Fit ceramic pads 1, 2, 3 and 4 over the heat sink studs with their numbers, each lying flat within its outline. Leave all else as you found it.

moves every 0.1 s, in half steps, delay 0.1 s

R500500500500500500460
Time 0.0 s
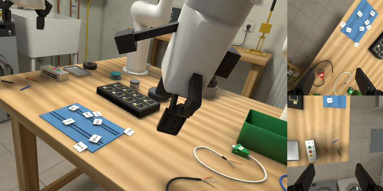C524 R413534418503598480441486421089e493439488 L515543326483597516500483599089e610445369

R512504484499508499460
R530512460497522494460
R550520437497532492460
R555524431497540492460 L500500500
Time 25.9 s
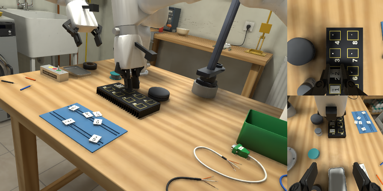C524 R455547451545577455432497427080e473446477 L500568414523595480433500425024e588479439

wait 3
L501506499
hold
hold
L503504500
hold
hold
L501506499
hold
hold
L501504499
L501502499
L501504499
hold
L501506499
hold
hold
L501504499
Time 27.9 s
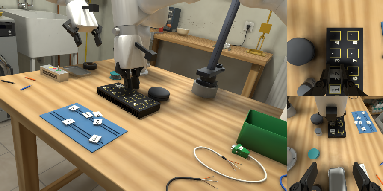C524 R455547451545577455432497427080e473446477 L501568414523595480433500425024e588479439

L501502499
L501504499
hold
L503506500
hold
hold
L501504499
L501502499
L501504499
hold
L503506500
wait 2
L503504500
L506502500
L506504500
L503504500
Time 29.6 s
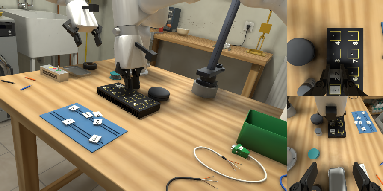C524 R455547451545577455432497427080e473446477 L501568414523595479433500425024e588478439

hold
L500502500
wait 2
L500502500
L499504501
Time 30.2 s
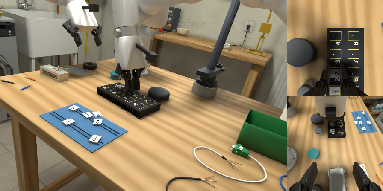C524 R455547451545577455432497427080e473446477 L501568414524595479433500425024e588479439

hold
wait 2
L500502500
L500504500500502500500
hold
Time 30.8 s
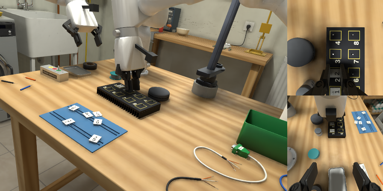C524 R455547451545577455432497427080e473446477 L501569414524595479433500425024e588479439

L500504500
hold
hold
L500502500500500500510
L500502500500500500509
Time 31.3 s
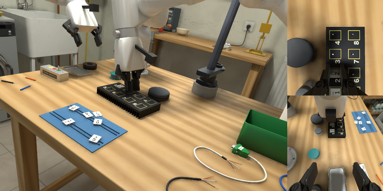C524 R455547451545577455432497427080e473446477 L501569414523595479433500426024e588479439

hold
hold
hold
hold
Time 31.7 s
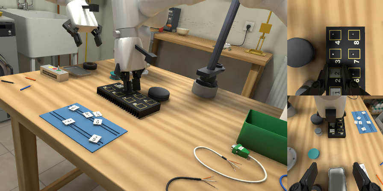C524 R455547451545577455432497427080e473446477 L501570414523595479433500426033e588479439

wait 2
L499494499
L499484496501502499500
L491472489499514499500
L485466480497528497500e501496499
L483474475494538494500
